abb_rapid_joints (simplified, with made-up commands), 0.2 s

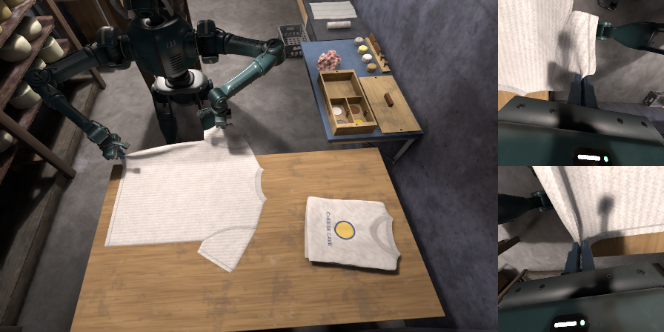R joints 98 48 -120 101 -81 72 -41, 420 -248 72, -17 0 -99, 99 -1 -17, 4. L joints 107 60 -114 120 -79 83 -34, 353 247 156, -17 0 -99, -99 2 17, 4. Torso joints 406. Base. Camera 1139 335 1060, -52 1 -85, 7 100 -3
T_ROB_R: MoveAbsJ [98.1,48.0,-120.3,100.9,-80.8,71.6,-41.3], v10, fine, tool0;
T_ROB_R: g_MoveTo 4.5;
T_ROB_L: MoveAbsJ [107.0,59.6,-114.0,120.2,-78.8,82.9,-34.0], v10, fine, tool0;
T_ROB_L: g_MoveTo 3.5;
Set_torso [406.0];
Set_base [0.0,0.0,0.0];

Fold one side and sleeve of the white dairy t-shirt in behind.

T_ROB_R: MoveAbsJ [97.5,45.9,-119.3,96.3,-77.4,74.2,-44.5], v100, fine, tool0;
T_ROB_R: g_MoveTo 5.9;
T_ROB_L: MoveAbsJ [106.7,54.9,-112.3,111.4,-74.0,86.7,-38.3], v200, fine, tool0;
T_ROB_L: g_MoveTo 6.0;
